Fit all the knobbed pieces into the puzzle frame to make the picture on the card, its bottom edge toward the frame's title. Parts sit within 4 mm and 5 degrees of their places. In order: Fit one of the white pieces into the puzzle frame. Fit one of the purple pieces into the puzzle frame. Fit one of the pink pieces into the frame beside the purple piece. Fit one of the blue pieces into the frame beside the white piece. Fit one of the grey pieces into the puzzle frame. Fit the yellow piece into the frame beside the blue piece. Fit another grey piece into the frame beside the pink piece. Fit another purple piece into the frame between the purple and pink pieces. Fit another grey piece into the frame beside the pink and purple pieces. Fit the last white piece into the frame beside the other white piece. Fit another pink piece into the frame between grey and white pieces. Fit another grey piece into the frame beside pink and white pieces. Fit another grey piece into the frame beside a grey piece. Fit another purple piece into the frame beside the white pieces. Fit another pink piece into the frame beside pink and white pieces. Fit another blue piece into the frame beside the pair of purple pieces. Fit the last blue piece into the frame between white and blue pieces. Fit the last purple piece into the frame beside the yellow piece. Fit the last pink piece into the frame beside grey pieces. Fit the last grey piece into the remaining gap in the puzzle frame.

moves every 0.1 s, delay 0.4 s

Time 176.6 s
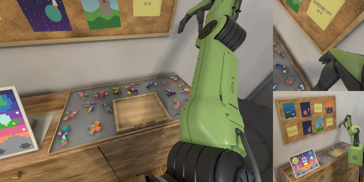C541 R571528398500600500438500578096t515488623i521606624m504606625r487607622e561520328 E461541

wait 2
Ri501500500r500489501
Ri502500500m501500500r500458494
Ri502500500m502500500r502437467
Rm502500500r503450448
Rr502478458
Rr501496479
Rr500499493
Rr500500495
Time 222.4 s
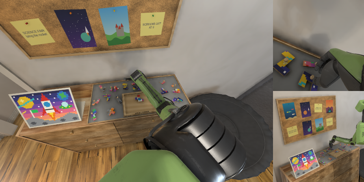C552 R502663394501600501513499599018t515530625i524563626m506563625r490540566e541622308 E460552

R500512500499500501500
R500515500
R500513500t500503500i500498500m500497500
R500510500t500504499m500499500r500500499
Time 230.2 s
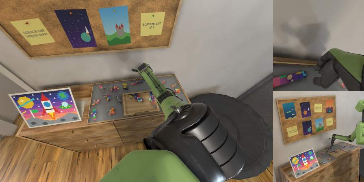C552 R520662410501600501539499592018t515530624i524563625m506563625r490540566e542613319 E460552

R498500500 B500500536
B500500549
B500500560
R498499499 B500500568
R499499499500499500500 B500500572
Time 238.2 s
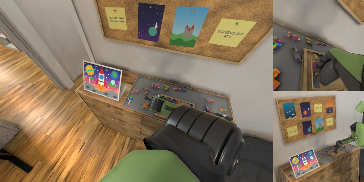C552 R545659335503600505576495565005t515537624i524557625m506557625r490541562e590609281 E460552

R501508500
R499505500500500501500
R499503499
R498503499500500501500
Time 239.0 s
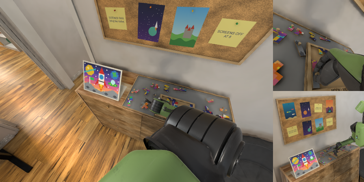C552 R545668335500600500574500567005t515537624i524557625m506557625r490541562e589612278 E460552

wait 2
R499500500
R499500500500501500500t501502500
Rt500501500m500499500
Rt500499500i500501500m500501500
Rt500498500i500502500m500502500
Rt500497500i500503500m500503500
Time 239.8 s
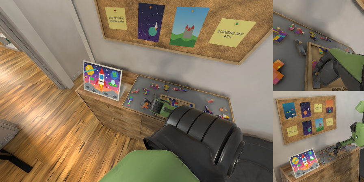C552 R545668335499600500574501567005t515537624i524557625m506557625r490541562e588612277 E460552

hold
Rr500500501
Ri500501500r500499502
Rt500499500r500499503
hold
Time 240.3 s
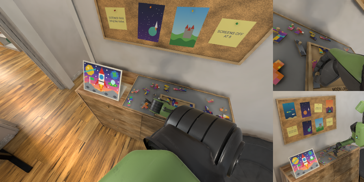C552 R544668335499600500575501566010t515534624i524559625m506560625r490541562e588613277 E460552

R499498500
R499487500501500499500
R499478502503501497500t500497500i500503500m500503500
R497483517503506498500
R495494534502513499500t500498500
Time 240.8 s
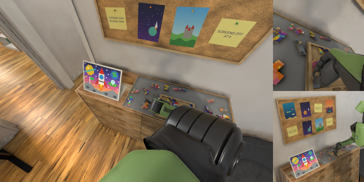C552 R544668335499600500575501566012t515533624i524560625m506561625r490540565e588613277 E460552

R495500548502518499500
R498500554501520499500
R505499556501522498500
R512499554501523498500
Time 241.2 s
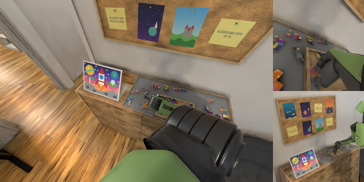C552 R543662340502600504579496561018t515530624i524563625m506563625r490540566e587613282 E460552

R519499551500524498500
R524499547500525499500
R528499541499524499500
R531499535499523499500
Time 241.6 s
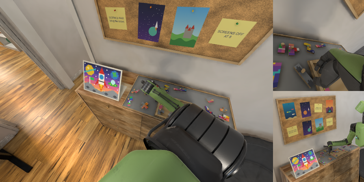C552 R544662362505600504594494534018t515530624i524563625m506563625r490540566e570619295 E460552

R533499529500523500500
R533498523500521501500
R528498515500516501500
R521498509501512501500
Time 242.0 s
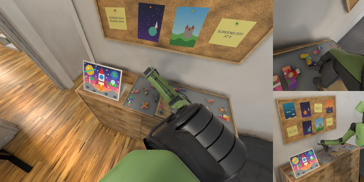C552 R554662381507600499600493500018t515530624i524563625m506563625r490540566e557615312 E460552

R511499504
R504499501500502500500
hold
hold
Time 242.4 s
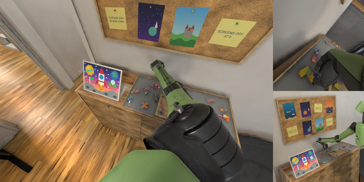C552 R566662390505600496596495472018t515530624i524563625m506563625r490540566e549604325 E460552

hold
R500499500
R500498500
hold
hold
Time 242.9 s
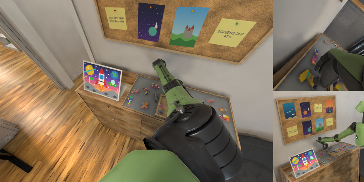C552 R568662391504600497595495468018t515530624i524563625m506563625r490540566e548601328 E460552

hold
R500507499501500500500
R500515499501500501500
R500517499501500501500
R500513500501500501500t500502500i500498500m500497500
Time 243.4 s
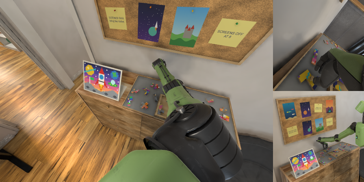C552 R568661391504600497595495468018t515530624i524563625m506563625r490540566e548601328 E460552

R500510499501500501500t500504499i499500500m500498499
R499507499t500502500i500498500m500498500
R499504500t500503499i499500500
Rm500499500r500500498
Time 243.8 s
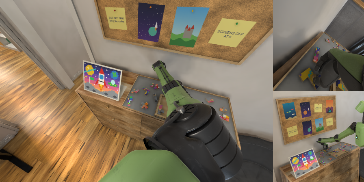C552 R568666391503600498595496468018t515530624i524563625m506563625r490540566e547602327 E460552

Rt500501500r500500501
Rt500501500i500499500r500500499
Rt500502501i501496500m500495500r500500501
Rr500500501
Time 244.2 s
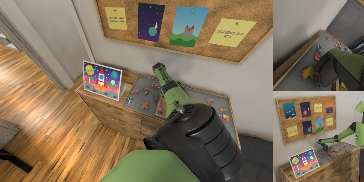C552 R568669391502600499595498468013t515533624i524562625m506561625r490540566e546602327 E460552

Rt500503500i500496500m500495500
Rt500505500i500496500m500495500
Rt500501500i500497500m500497500
Rt500503499i500499499m500499499r500500499
Ri499500499m500500499r500500498
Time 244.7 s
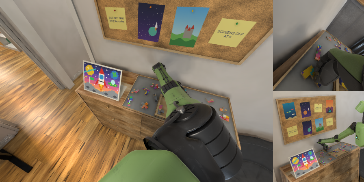C552 R568669391502600499595498468007t515536625i524559625m506556625r490540566e546602328 E460552

R500501500r500500497
hold
hold
R499490500
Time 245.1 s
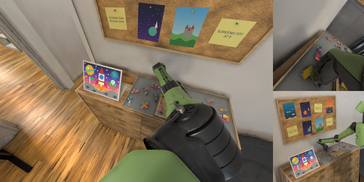C552 R568669391502600499595498468005t515536625i524558625m506555625r490540566e546602328 E460552

R499480500499500498500
R500475500499500498500
R501477500499498498500
R505486505500491499500
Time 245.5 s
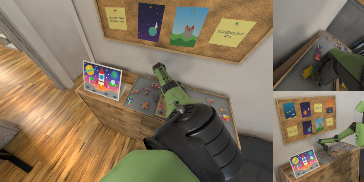C552 R568669391502600498595498468005t515537624i523559625m506555625r490540563e546602328 E460552

R510495510501482499500
R512500513502474497500
R512500514503471496500
R511499513503470494500
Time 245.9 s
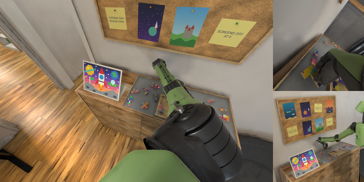C552 R568659391505600497595494471005t515537624i523559625m506555625r490540563e549602327 E460552

R509498511504470493500
R508499508504470492500
R508499506505471492500
R508500504505471492500
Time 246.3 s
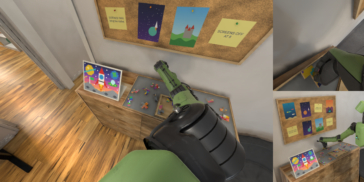C552 R573659397510599503599489508005t515537624i523559625m507555625r490540563e558605322 E460552

R508500502505471493500
R507500500505470494500
R508499498504470495500
R508500497502470497500
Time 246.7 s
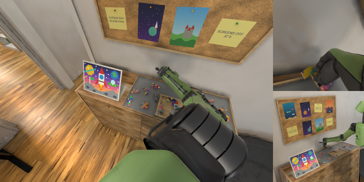C552 R578658401519597516584476548005t515537624i523559625m506555625r490540563e571605313 E460552

R508501496499469499500
R508501495496470500500
R507501494492471500500
R507500492488472501500e504453516
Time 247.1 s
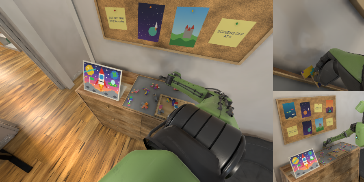C552 R581658401518594530553465577005t515537624i523559625m507555625r490540563e588596305 E460552

R507500491486473500500e498459518
R510500489485474499500
R513501485485475498500
R518500482487475498500
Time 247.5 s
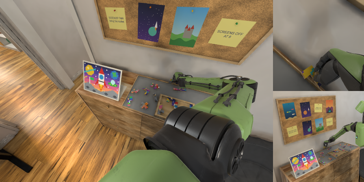C552 R584659399505596527514472595005t515537624i523559625m507555625r490540563e597576307 E460552

R521499478489475499500
R525499472492475500500
R526498465493475502500
R527498457495475504500
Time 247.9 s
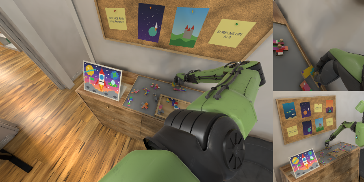C552 R589660392501600507476493597005t515537624i523559625m507555625r490540563e596563313 E460552

R527498451496475506500
R525499446498477508500
R522499445499480508500
R517499451499484507500
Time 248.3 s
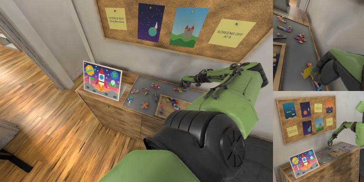C552 R599659379499600496442503582005t515537624i523559625m507555625r490540563e597564312 E460552

R511498463500489506500
R505499479500494504500
hold
hold
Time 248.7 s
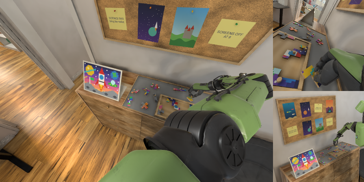C552 R610659357491599492419497559005t515537624i523559625m507555625r490540563e601569304 E460552

hold
hold
hold
B498500503
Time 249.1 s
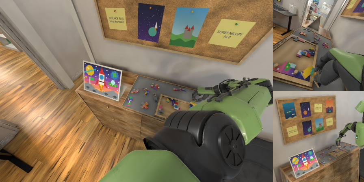C552 R612659350487599492415493553005t515537624i523559625m507555625r490540563e603571301 E460552

B493500512
B486500526
R499499500 B478499540
B471499552
B465498560
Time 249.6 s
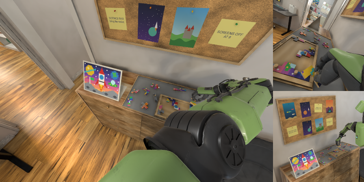C552 R612659350487599492415493553005t515537624i523559625m507555625r490540563e603571301 E460552

B461498568
R500500500 B458497574
B456497579
B456497577
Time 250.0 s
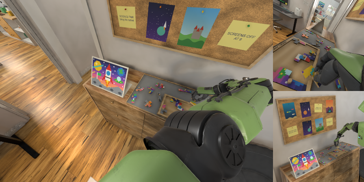C552 R612658350487599491415493553005t515537624i523559625m507555625r490540563e603571301 E460552

B458497572
B461497568
B467498559
B473498548
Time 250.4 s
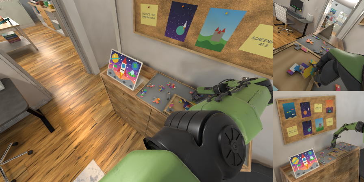C552 R611658350487599491415493553005t515537624i523559625m507555625r490540563e603571301 E460552

B479499537
R500500500 B485499525
B493499511
R501500499
